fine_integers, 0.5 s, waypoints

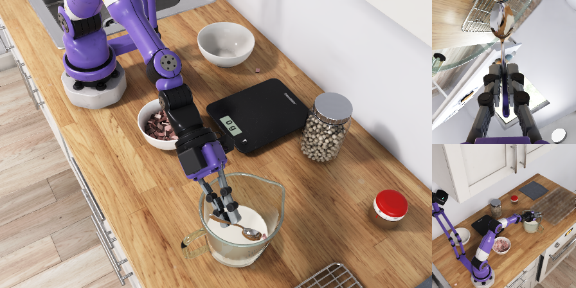R 547 25 166, 88 -4 -48, 38 67 64, 6. Camera 813 -199 770, -51 37 -78, 53 85 5
54718,2477,16642,8772,19131,4711,610

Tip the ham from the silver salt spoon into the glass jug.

53816,2272,16674,8788,19137,4702,0
